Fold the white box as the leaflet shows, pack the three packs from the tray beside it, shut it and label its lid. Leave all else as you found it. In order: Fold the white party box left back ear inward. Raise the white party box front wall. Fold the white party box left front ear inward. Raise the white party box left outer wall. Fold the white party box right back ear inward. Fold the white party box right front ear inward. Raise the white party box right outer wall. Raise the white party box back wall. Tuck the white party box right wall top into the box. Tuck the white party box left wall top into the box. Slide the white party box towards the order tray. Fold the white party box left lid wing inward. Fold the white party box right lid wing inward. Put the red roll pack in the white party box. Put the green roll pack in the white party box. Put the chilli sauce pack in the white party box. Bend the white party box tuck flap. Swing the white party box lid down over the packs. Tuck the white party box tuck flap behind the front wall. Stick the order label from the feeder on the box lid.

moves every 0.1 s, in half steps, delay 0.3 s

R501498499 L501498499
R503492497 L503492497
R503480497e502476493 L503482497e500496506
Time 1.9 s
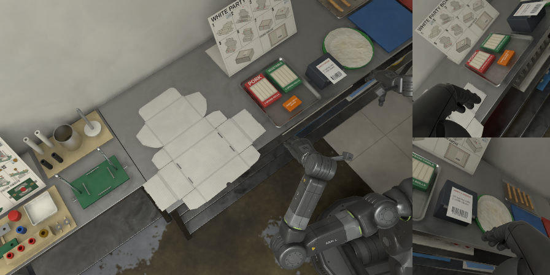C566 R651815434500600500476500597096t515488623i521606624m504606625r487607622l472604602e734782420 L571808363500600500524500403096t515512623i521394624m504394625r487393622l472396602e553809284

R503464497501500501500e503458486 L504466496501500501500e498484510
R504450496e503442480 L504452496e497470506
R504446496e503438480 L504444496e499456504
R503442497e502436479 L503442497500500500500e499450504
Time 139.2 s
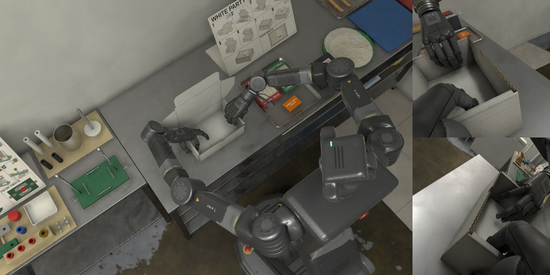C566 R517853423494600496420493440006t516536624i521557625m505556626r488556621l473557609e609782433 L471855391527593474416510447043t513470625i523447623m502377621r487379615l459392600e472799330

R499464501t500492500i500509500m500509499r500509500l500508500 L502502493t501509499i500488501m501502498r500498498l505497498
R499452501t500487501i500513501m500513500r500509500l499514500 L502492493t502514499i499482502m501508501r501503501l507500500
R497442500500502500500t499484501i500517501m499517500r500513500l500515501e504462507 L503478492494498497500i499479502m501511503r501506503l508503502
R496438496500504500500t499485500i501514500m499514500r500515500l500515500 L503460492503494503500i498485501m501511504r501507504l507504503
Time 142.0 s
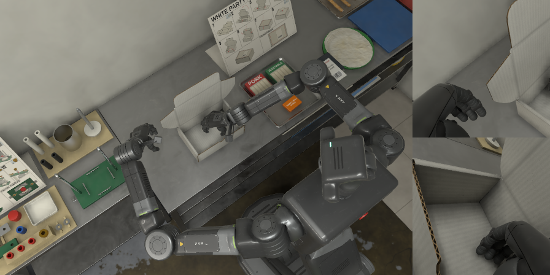C566 R492856412499600500404499528052t514512624i521578625m504580625r488580621l473583609e584772425 L434813386531595510530500405052t515486624i521420625m504418625r488412621l473419611e455786289

Ri499504501m500501501 Lr499504500
R508524500500500500500 L501498501r500503500
hold
Ri500505500 L504500510
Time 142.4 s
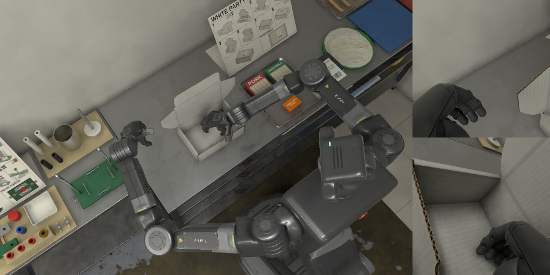C566 R492856412500600500404500528052t514513624i521579625m504580625r488580621l473583609e583772425 L429812388531594515543500410051t515486624i521420625m504420625r487418621l472418610e455786291

Rt502502500 L519506546500502500500
Ri500505500 L537510581500504500500
L551510584
L553508555499502501500
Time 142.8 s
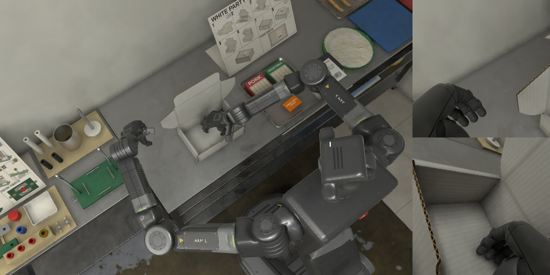C566 R492856412500600500404500528052t514513625i521579625m504580625r488580621l473583609e584772425 L429812389531594515543500410051t515487624i521420625m504420625r488419622l472418609e455786291

L554508506
L550508468e495504449
Rt502503501 L545504445
L543502441
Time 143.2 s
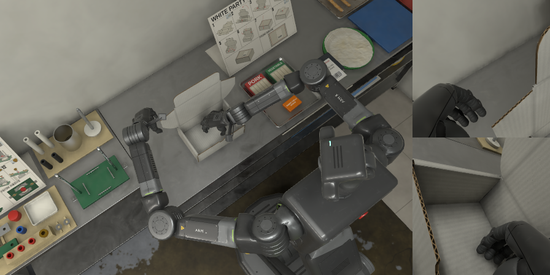C566 R492856412500600500404500528053t515513624i521581625m504580625r488580621l473583609e584772425 L440815402531594513541499409051t515487624i521420625m504420625r488419621l472417609e457788301

Rm499502501 L550504448
L559506460
Rt503503500i500502500 L567504480
L574502495
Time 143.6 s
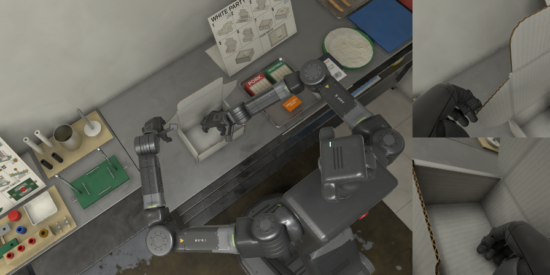C566 R492856412500600500404500528053t514513625i521581625m504580625r488580621l473583609e583772425 L448816392531594514541500409052t515487624i521419625m504420625r488419622l472417609e456788290

Rt503504500i501501500 L572498519
L563496533i501503500
Rm500502501 L543496533
L517498517500502500500i501503501
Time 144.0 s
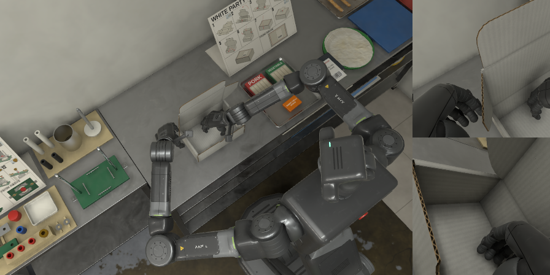C566 R492856412500600500404500528053t514513625i521581625m504580625r488580621l473583609e584772425 L461817388531594514542500409052t515487624i521418625m504420625r488419622l472417609e456789283

Rt503504500i500499500 L479498495
L444496479
Rt503504500 L417496483
L414498497i500499500
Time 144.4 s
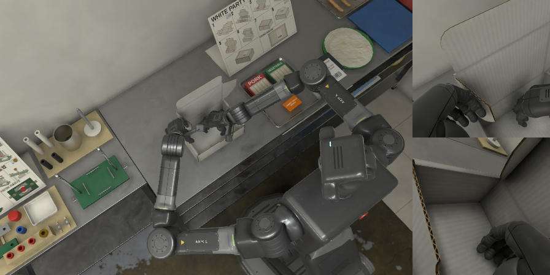C566 R492856412500600500404500528053t515513625i521582625m504580625r488580621l473583609e583772425 L468816393531594514541500409051t515487624i521421626m504420625r488419622l472417609e456791288

Rt504504500i500498501 L441498505i500498499
hold
Ri500498500
hold
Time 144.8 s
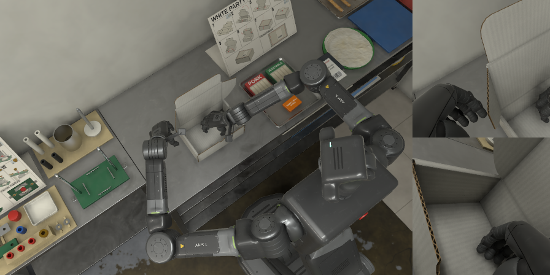C566 R492856412500600500404500528053t515513624i521582625m504580625r488580621l473583609e584772425 L452816390531594514541500409051t515486624i521421626m504420625r488419622l472417609e456789286

Ri499498500 L499500501
R506514497500502497500t504505500i499497500 L499502479500502503500
R504498496500506497500 L500506436497506508500
R506466494499508499500 L515512418494510514500
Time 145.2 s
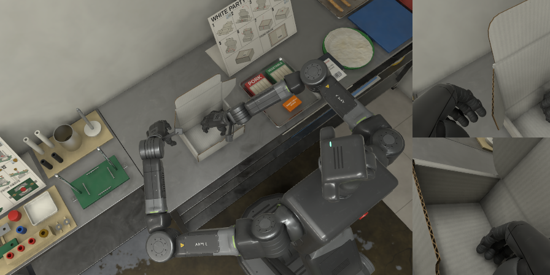C566 R492856412499600500404499528053t515513624i521581626m504580625r488580621l473583609e584772425 L451815390531594514541500409051t515486624i521420625m504420625r488419622l472417609e456789286

R514426495t499499500 L546518433493514518500e504474435
R521396496t497497500i500501500m500500499 L578526463493518524500e503488466
R528392498t497496500m500499499e531422515 L598532486491520528500
R538402508497500500500e544430516 L599534516493522524500
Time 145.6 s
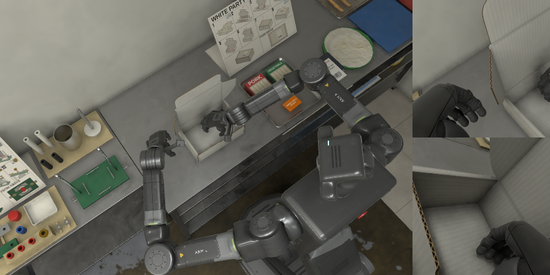C566 R492852411500600500405500531048t519517624i521579626m504582626r488580621l473583609e584771426 L452818378525596510536500407051t515486624i521420625m504420625r488419622l472417609e456786275

R553420523491500503500m500499500e568446524 L590530544494522517500
R572442539486500505500e591468531 L577524568497522511500
R587456549482500507500e611482529 L572520580498524510500
R592460558480500505500e616486521 L567516586500524508500
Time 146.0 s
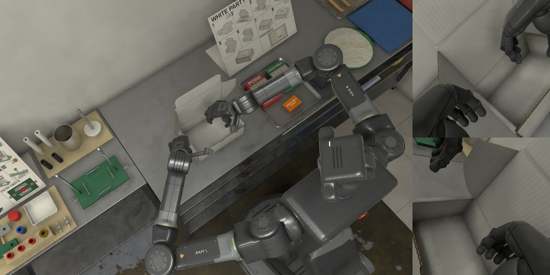C566 R500830413499600498405500532052t516514624i521580626m504581625r488580621l473583609e595755431 L472825378508600502521500402051t515487624i521420625m504420625r488419622l472417609e457789278

R592464561480500505500e610494513 L564522583500524508500
R585466565483498505500 L548538573498520507500
R580466570483498505500 L522560557500514503500
R568472573484504504500 L501586544501510501500
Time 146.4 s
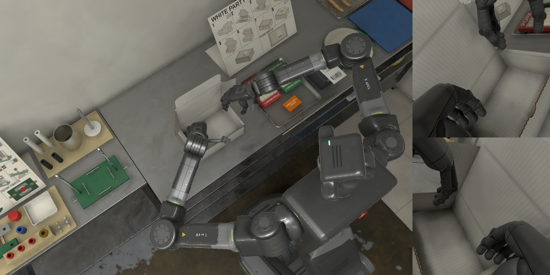C566 R518822424495599485405500532052t516513624i521580626m504580625r488580621l473583609e619752435 L486830396502600500503500400051t515487624i521420625m504420625r488419622l472417609e459797298

R550478569489514503500 L488600534501510501500
R530482563491524503500e533502496 L488592525
R512484558494530503500e516488496 L491570514501504499500
R503486555496536504500 L494548506
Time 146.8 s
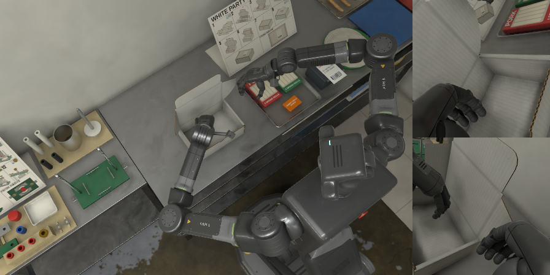C566 R532816438490596475407500535052t516513624i521580626m504580625r488580621l473583609e636755435 L488846406500600499494499400051t515486624i521420625m504420625r488419622l472417609e464803307

R499490554497538503500 L497538497
R498486555497538503500 L499524499
R496488557496538501500 L500526494
R495492547496530501500 Lt500498500
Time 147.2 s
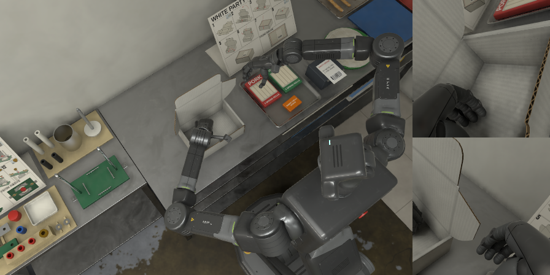C566 R533813450482595474418499557052t516513624i521580626m504580625r488580621l473583609e638753435 L486856409501600500492500400052t515488624i521420625m504420625r488419622l472417609e467807308

R497496525499516501500 L499526493i500499501
Lt500497501m500498501
Lt500496501i500498501
Lt501495501
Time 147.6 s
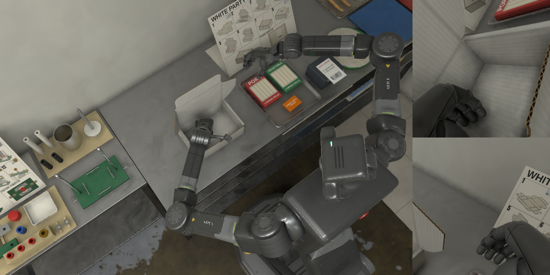C566 R533812459475594476431500572052t516513624i521580626m504580625r488580621l473583609e636752435 L487856409500600500492500400053t515489624i521421625m504421625r488419622l472417609e467807309

Lt501495500i499497500m500498501
hold
Lt501495500
Lt501494500i500497500
Li500497500
hold
Lt501493500
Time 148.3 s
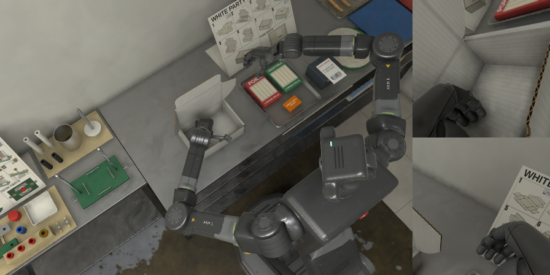C566 R533812459475594477431500572052t516513624i521580626m504580625r488580621l473583609e637752435 L487856409500600500492501400053t515488624i521420625m504420625r488419622l472417609e467807309

hold
R489500500
R451504495 Lt501492500
R411510489499500499500e416494506 Li501499500
R408514477 Li501500500
R434512464 Lt501492500
R478510452 Lt501491500
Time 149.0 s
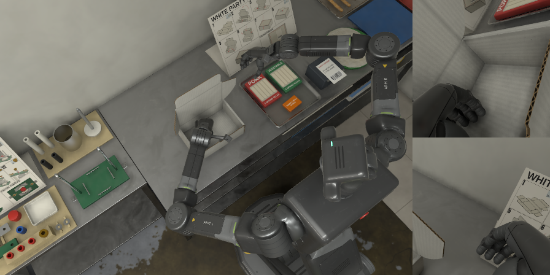C566 R527812458475594476431500572052t516513624i521580626m504580625r488580621l473583609e633752435 L487856409500600500492500400054t515488624i521419625m504420625r488419622l472417609e467807308

R514508442
R533508440
R536508440e537488498 Li500501501
R526508438 Lt501490500
